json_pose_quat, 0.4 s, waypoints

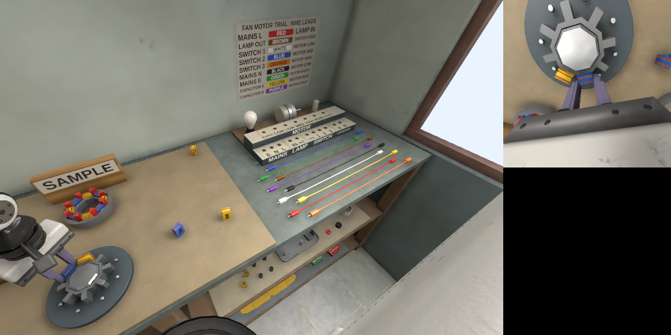R 621 239 58, 1 0 -100, -71 71 0, 24. Base. Head -30 43. Camera 242 -41 553, 64 -36 -68, -49 -87 0
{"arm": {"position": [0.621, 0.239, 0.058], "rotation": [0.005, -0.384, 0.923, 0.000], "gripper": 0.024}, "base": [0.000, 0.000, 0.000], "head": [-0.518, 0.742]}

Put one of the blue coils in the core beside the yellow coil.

{"arm": {"position": [0.621, 0.239, 0.060], "gripper": 0.039}}
